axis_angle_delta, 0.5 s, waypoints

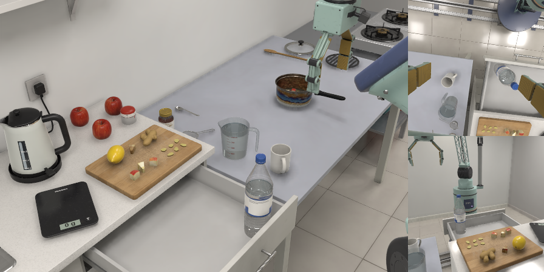R 483 -420 1293, 0 0 -100, 0 100 0, 176. Camera -21 761 1928, 53 -64 -55, -78 -63 -2

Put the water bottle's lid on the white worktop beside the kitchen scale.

position: 0.4 1.1 -0.4; rotation: 0.00 0.00 -1.00 11.9; gripper: 12.3
